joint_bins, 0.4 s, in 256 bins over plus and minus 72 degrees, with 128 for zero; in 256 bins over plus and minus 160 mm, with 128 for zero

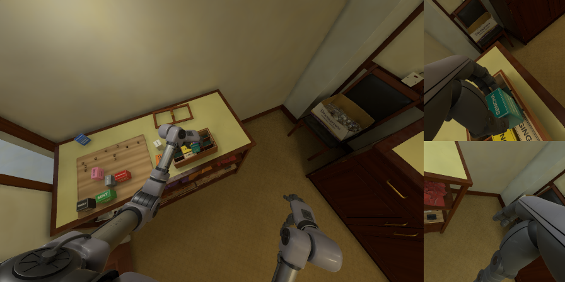R joints -18 0 137 0 -82 0, 350 -270 1103, 0 0 -100, 100 0 0, 96, tips 15 -12 123, 26 105 124, 5 106 125, -16 106 122, -40 102 103. L joints 17 8 86 36 -79 -48, 541 244 1016, 0 0 -100, -66 75 0, 45, tips 14 -17 124, 23 -77 126, 5 -77 125, -12 -43 56, -28 -40 51. Torso joints 688. Base. Camera 221 22 1783, 44 16 -88, 34 -94 0

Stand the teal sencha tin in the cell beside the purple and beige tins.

128 128 128 128 128 128 255 128 128 128 128 128 128 128 128 128 128 128 128 128 128 128 132 122 118 121 135 129 81 128 128 128 128 128 128 128 128 128 128 128 128 128 128 128 128 128 128 128
